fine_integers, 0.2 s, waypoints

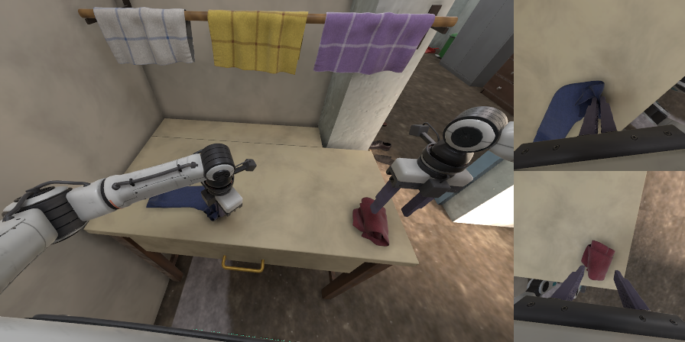R 443 -320 888, 0 1 -100, 0 -100 -1, 71. L 442 149 802, 12 13 -98, -67 -72 -18, 6. Base. Head 6 49. Camera 148 8 1340, 66 7 -75, 10 -100 0
44349,-32023,88778,-31365,73,-30,7062,44191,14850,80203,-27645,10883,-928,645,0,0,0,993,8502

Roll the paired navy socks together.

44351,-32028,88761,-31360,73,-27,7062,43819,12600,80204,-27732,10714,-858,598,10,0,0,994,8493
